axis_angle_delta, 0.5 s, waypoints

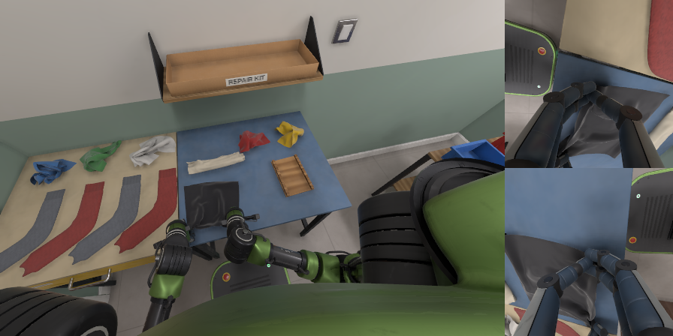R 316 0 806, 26 0 -96, -96 0 -26, 0, tips 0 -3 144, 12 3 147, -12 -1 145. L 316 191 807, 26 0 -97, 94 21 25, 0, tips 0 5 144, 12 1 145, -12 -5 148. Base. Camera 97 -16 1550, 51 -12 -85, -23 -97 0

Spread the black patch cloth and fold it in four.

right position: 0.0 0.0 5.0; rotation: 0.12 0.11 -0.99 0.5; gripper: 0.0; thumb: 0.0 1.8 -1.1; index: 0.0 -1.9 -1.0; middle: 0.0 -1.3 -0.8
left position: 0.0 0.0 5.0; thumb: 0.0 -1.9 -1.1; index: 0.0 1.3 -0.7; middle: 0.0 2.0 -1.0
base: 0.0 0.0 0.0
